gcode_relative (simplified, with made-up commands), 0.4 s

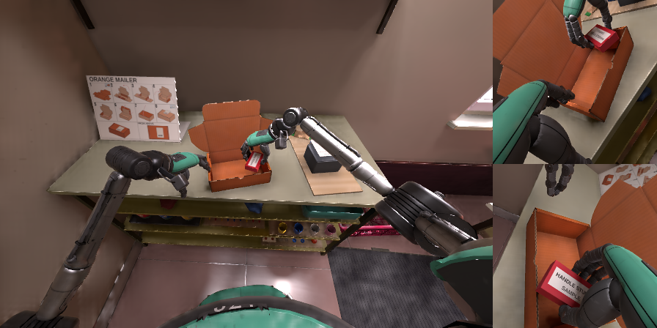R 534 -98 107, 0 1 -100, 45 90 1, 43, tips 15 19 124, 21 77 125, 4 77 125, -12 77 122, -27 73 109. L 444 108 128, 7 -4 -100, -82 57 -8, 96, tips 15 12 123, 21 -105 125, 4 -107 126, -12 -107 122, -28 -105 102. Base. Head -7 44. Camera 108 -10 548, 68 -9 -73, -12 -99 1

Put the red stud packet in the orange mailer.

T1 G91 G1 X23.1 Y75.3 Z-1.1 A0.2 B0.3 C15.8 S28.0
